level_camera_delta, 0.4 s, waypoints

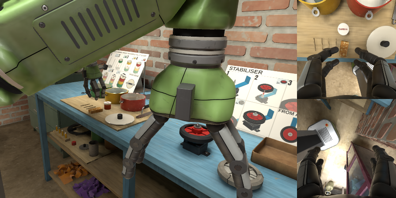R 56 176 235, 2 100 4, 94 -1 -35, 126, tips 18 -74 147, 18 74 147, -18 74 147, -18 -74 147. L -244 294 983, 10 99 11, 72 0 -69, 40, tips 18 28 146, 18 -28 147, -18 -28 147, -18 28 147. Base. Camera 396, 1 29 96, 100 -4 0

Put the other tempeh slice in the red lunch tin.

R501500500500500500500 L493502496499500501501t500500500i500500500m500500500r500500500 B500500500
